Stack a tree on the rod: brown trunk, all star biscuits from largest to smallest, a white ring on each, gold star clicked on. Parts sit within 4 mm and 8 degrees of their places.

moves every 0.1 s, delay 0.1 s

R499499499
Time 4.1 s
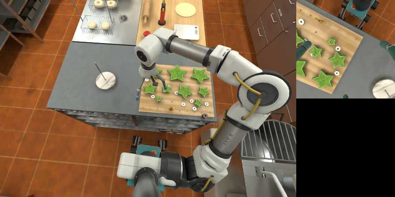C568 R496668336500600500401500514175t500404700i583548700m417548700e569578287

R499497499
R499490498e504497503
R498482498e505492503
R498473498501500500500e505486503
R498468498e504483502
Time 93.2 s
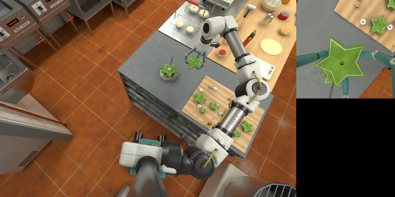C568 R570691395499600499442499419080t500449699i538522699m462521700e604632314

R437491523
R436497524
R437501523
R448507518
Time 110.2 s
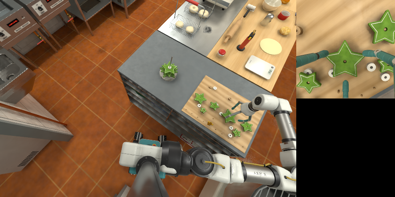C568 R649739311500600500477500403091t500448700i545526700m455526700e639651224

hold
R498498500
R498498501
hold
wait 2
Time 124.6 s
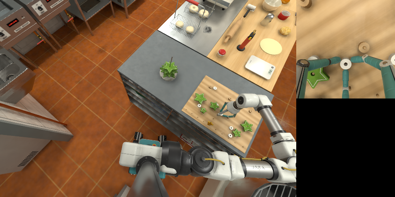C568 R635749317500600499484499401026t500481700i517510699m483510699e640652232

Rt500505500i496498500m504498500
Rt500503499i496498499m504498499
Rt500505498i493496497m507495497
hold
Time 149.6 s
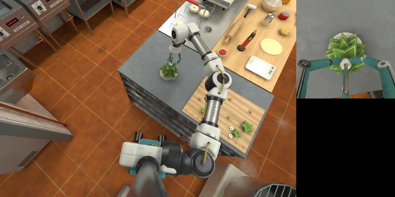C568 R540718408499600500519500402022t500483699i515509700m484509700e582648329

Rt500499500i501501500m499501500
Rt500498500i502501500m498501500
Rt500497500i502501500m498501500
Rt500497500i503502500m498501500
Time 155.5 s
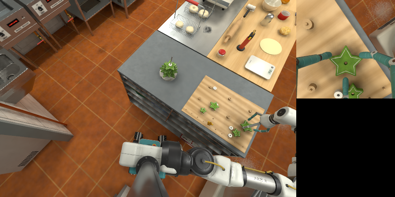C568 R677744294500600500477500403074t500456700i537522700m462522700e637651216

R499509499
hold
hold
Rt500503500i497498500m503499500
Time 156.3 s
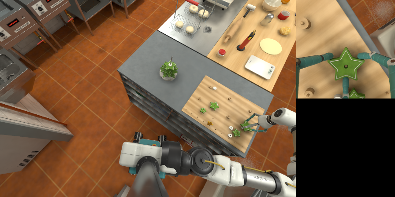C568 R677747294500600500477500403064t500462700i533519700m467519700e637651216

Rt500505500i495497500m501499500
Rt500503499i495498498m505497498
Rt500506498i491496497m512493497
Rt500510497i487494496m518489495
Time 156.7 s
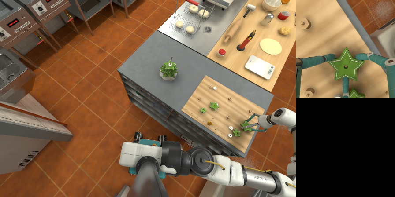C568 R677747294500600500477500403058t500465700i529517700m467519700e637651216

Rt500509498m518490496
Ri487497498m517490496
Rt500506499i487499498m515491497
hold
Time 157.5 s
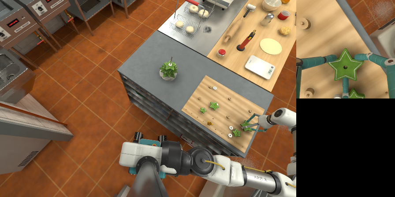C568 R677747294500600500477500403053t500469698i527515699m468518699e637651216

R497491501
R495478502t500504500i486500497
R485469511500498500500
R470468523500496500500
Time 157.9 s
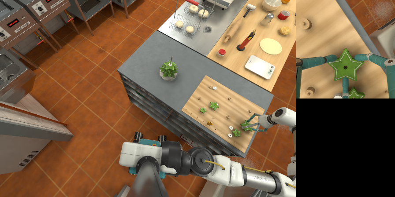C568 R676743294500600500477500403054t500469698i526516699m466518700e636650215

R457472535500494500500i488499497m518493496
R450475541499493500500
R448475542499493501500
R448475542500493501500
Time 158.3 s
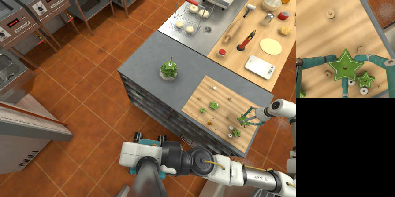C568 R665735304500600500483500402054t500469699i526516699m466518700e638650219

R448475542500493501500
R448476542500493500500
R448476542500493500500t499504499i489500498m519492496
R448476542500493501500
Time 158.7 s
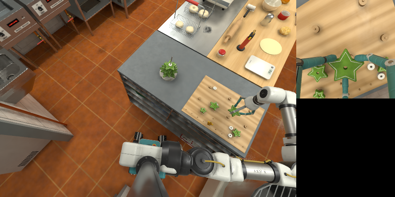C568 R647727319500600500491500400054t500469699i526516699m466519700e640650230

R449475541500493501500
R448475542500492501500
R448475542500492501500
R448475542500493501500e495492551
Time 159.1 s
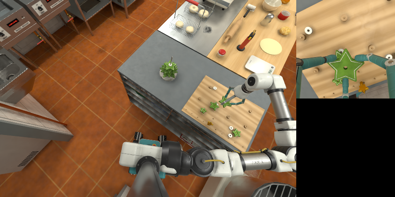C568 R628718336499600500501500400054t500469698i526516699m467519700e640651250

R448475541500493500500e492490550
R448475542501493500500e489488552
R448476541501493500500
R449476542501493500500
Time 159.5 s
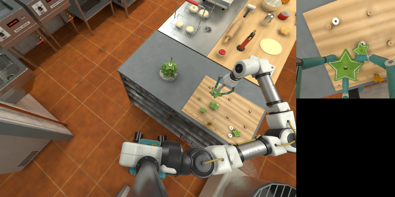C568 R612711349499600499509499400054t500469698i526516699m467519700e638648264

R449475542501493500500
R448475541500493500500i489499498m519493496
R448476541500493501500
R448476542501493501500i488499498
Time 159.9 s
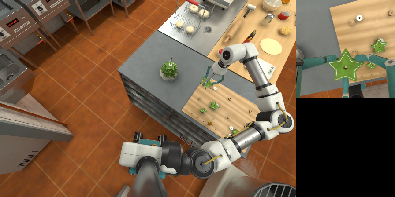C568 R595703363499600500517500401054t500469698i526516699m467519700e631645283

R448475542501493500500t499503500
R448475541501492500500t499503500e462484547
R448477541501493500500t499503499
R448480542501494500500t499503499
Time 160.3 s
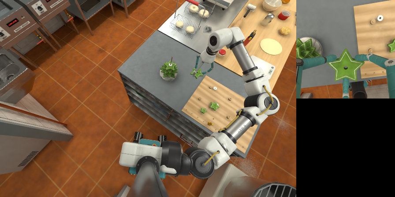C568 R576694380498600499527500404054t500469699i527516699m467520700e615639305

R447484543501495500500t499503499
R446489543t499503500
R445494544501498500500t499503500
R445498543t499503500
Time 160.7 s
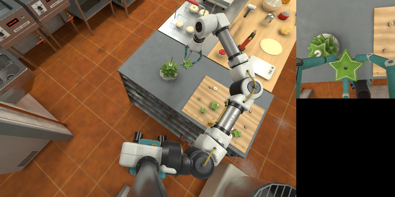C568 R558689395498600499532500405054t500469699i527516699m467520700e596635320

R451503539t499503499
R462510530t499503499
R476512518t499503499
R488508508t499503499
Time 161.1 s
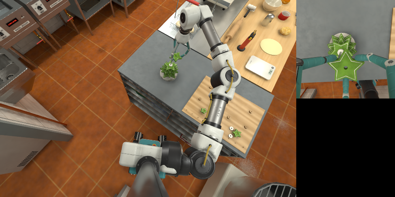C569 R543691408498600499533500405054t500469698i527516699m467520700e580635329

Rt499503500
R499500499t499503500
Rt499503500
Rt499503499m519492495
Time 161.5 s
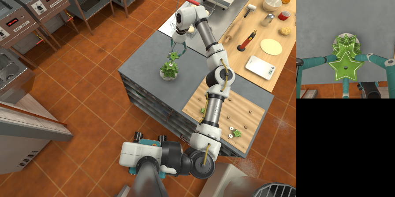C568 R541692410498600500533501405054t500469699i527516699m467520700e579636329

Rt499503499
Rt499503499
Rt499503500
R499499498t499503500
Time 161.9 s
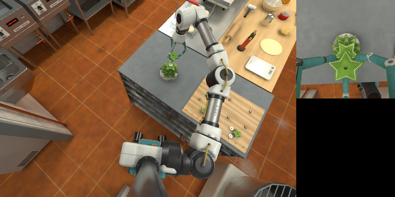C568 R541693410498600500533501405054t500469698i527516699m467519699e579636329

hold
Rt499503499
Rt499503499
Rt499503499
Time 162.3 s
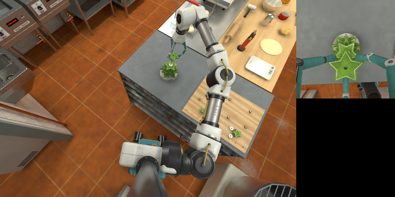C568 R541693410498600500533501405054t500469699i527516699m467519699e579636329

hold
Rt499503500
R498500498t499503500
R498502498
R498506498t499503499
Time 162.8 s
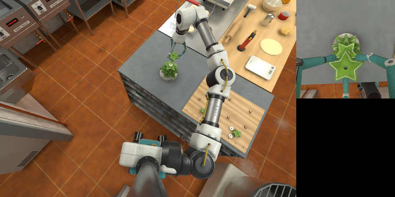C568 R541693409498600500533501405054t500469699i527516699m467519699e579636329

R499510499t499503499
R499519499t499503499
R499530499t499503499m518492496
R499543498t499503499
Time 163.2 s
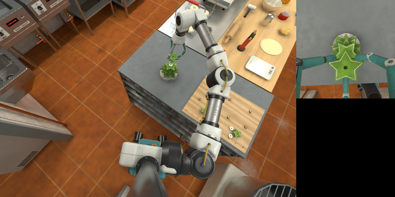C568 R541698410498600500533501405054t500469698i527516699m468519699e580639329

R498550498t499503500
R499545498t499504500
R498534499t499503499i491500498m514494497
R498518499t500501499i497500499m505498499
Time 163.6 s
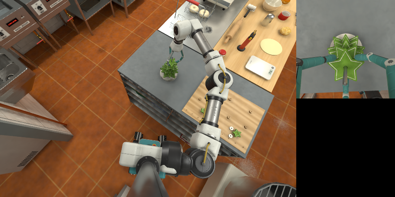C569 R541712409498600500533501405054t500469699i527515699m468519699e582646329

R498507498t500499500i501500500m499500500
Rt500499500i501501500m499500500
Rt500498500i501502500m499501500
R499499499t500497500i501503500m498501500
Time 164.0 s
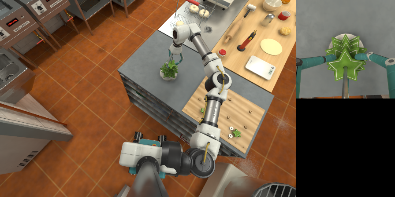C568 R541717409498600500533501405057t500467698i529515699m466520699e582648329

Rt500493500i506505500m495503500
Rt500490501i510507500m493504500
Ri508504500m496502500
Rm500499500
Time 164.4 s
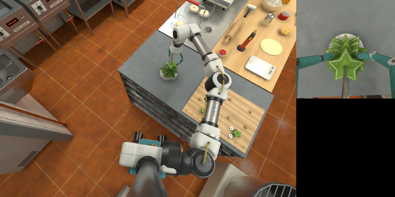C568 R541717409498600500533501405075t500457699i537522699m460524699e582649329

hold
hold
R503488498
R510479496
R528478493
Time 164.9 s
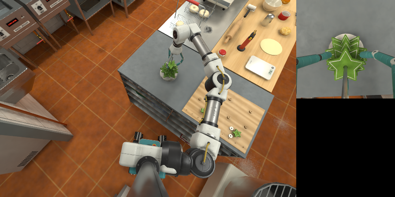C569 R542716409498600500533501405077t500456699i539522699m461522699e583647328

R545484489
R556494485500502499500
R559501481500504499500t500503500i498499500m502499500
R557508476500507499500t500508500i493496500m507496500
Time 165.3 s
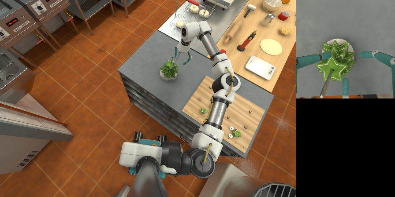C568 R557711406498600500531501405076t500456699i539522699m461522699e596646322

R556513473500509500500t500512500i490494500m510494500
R554516472499510500500t500512500i490495500m510494500
R554517472499510500500t500511500i490495500m510494500
R553517472499510499500t500502500i498499500m503499500
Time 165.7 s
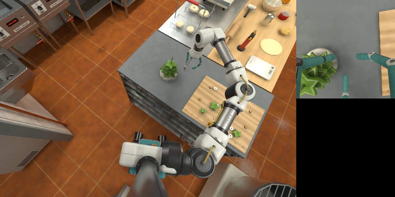C568 R574715398498600501523501403053t500468699i529517699m471517699e607648314

R553517472500511499500t500506498i492495498m508496498
R553517472500511499500t500502500i497498500m503498500
R554517472500511499500t500502501
R554517471499510500500t500501500i499499500m502499500
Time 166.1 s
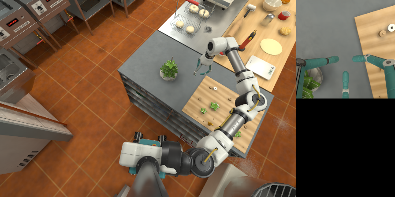C568 R593722389499600501510501401035t500476698i521512698m479512698e618651303

R553517472499510500500t500507498i492495498m509495498
R553516472500510500500t500500501i500500501m500500501e521504468
R553517472500510499500t500497501m497502501
R552519472500510499500t500496501
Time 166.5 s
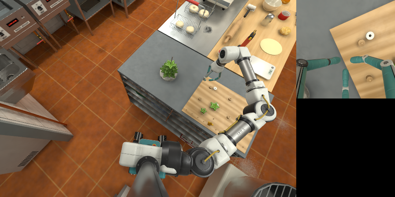C568 R614729378499600500496500400030t500478699i519511699m482510699e628653288

R548522474499510499500
R536525480500508499500
R523525487500505499500
R511519493
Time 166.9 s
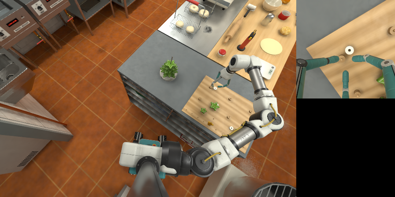C568 R629736371500600500486500401036t500476699i521512700m479512699e631655282

hold
hold
hold
hold
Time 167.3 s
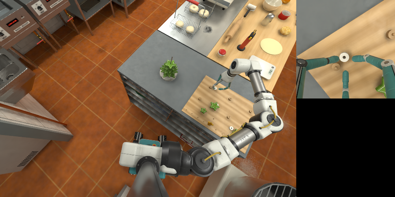C568 R632741370500600500484500401036t500476699i521512700m479512699e632657281

hold
hold
R498498500
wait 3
R501507501
R504515503
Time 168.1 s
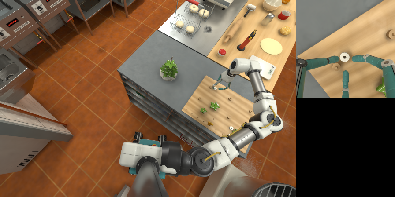C568 R632741370500600500484500401036t500476699i521512700m479512699e632657281

R503521503500500501500
R501519502
R499512499
R499504499
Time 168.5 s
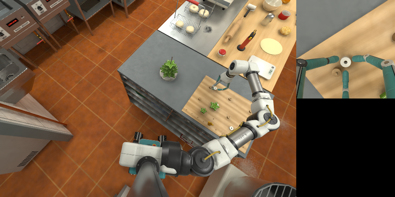C568 R633747371499600499484499401036t500476699i521512700m479512699e630659283

hold
Rt500502500i497499500m502499500
Rt500505500i495497500m504498500
Rm504498500
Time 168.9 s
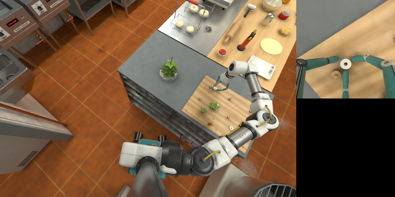C568 R633748371499600500484500401035t500476699i520512700m480512699e630660283

Rt500505500i495497500m504498500
Rt500505500i495497500m504498500
Rt500505500i495497500m504498500
Rt500503499i495497498m504497499
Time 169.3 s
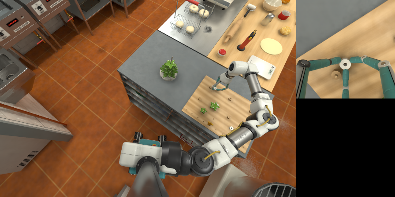C568 R633748371499600500484500401023t500482700i515509700m484510700e630660283

Rt500505498i492496497m507495497
hold
Ri494496497m507497497
hold
